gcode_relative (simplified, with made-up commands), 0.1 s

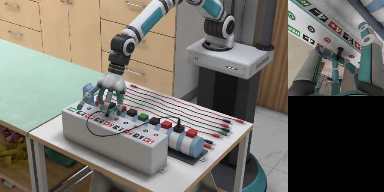R 825 -46 141, 44 0 -90, 27 96 13, 0, tips 0 -7 133, 90 -29 145, 4 5 135, -6 5 135, -90 -29 145. Base. Camera 1972 957 1006, -72 -52 -46, -59 81 1

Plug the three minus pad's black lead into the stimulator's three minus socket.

G4 P0
